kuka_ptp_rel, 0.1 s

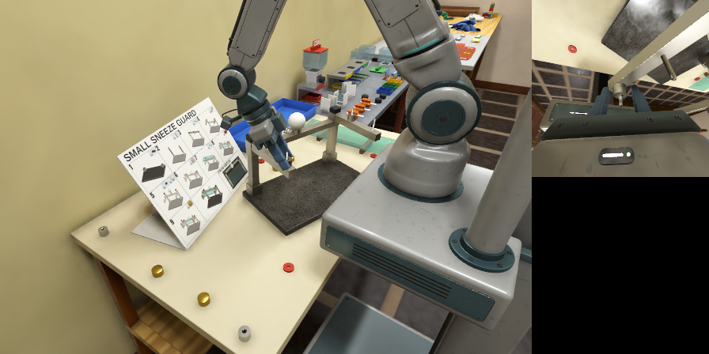R joints -18 29 -1 126 -7 54 -3, 351 68 216, -42 -24 -88, 45 -89 3, 39. Torso joints 607. Base. Camera -33 638 630, 51 -65 -56, -80 -61 -2

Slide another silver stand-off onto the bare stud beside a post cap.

PTP_REL {A1 -0.15, A2 -2.11, A3 0.08, A4 -0.13, A5 0.07, A6 2.02, A7 0.04}
